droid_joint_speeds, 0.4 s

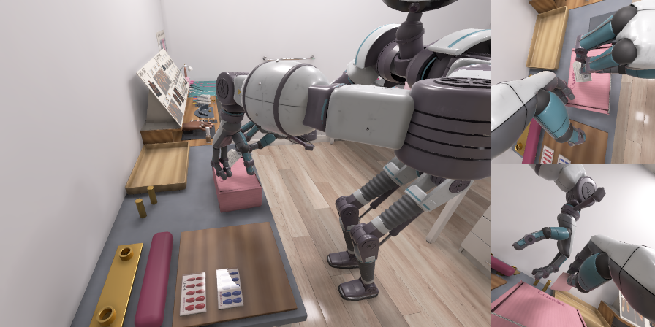R joints 67 24 -68 125 -37 -72 69, 679 113 984, 80 17 -58, 56 11 82, 0, tips 22 49 153, 30 64 155, 6 65 153. L joints 123 50 -98 105 84 -79 13, 695 226 962, -29 40 -87, -69 54 48, 81, tips 22 -7 153, 30 -108 155, 6 -109 154. Torso joints 426. Base. Camera 696 833 1375, -4 -84 -54, -100 4 0

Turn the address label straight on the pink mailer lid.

[-0.10, -0.06, 0.06, -0.04, -0.11, -0.04, 0.15, 1.00, 0.000, 0.000, 0.000, 0.000, 0.000, 0.000, 0.000, 0.000, 0.000, -0.01, -0.06, 0.01, -0.02, -0.01, -0.01, 0.04, 0.32, 0.000, 0.000, 0.000, 0.000, 0.000, 0.000, 0.000, 0.000, 0.000, 0.000, 0.000, 0.000, 0.000]
